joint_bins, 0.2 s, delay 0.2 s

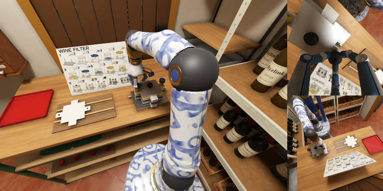R joints 18 16 28 92 -8 75 -89, 495 32 142, 0 0 -100, -17 98 0, 27, tips 0 -21 144, 19 11 145, -19 12 145. Torso joints 420. Base. Camera 15 130 593, 65 -18 -74, -27 -96 0

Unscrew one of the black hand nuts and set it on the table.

137 130 141 128 123 129 45 22 128 128 128 128 128 128 128 128 128 128 128 128 128
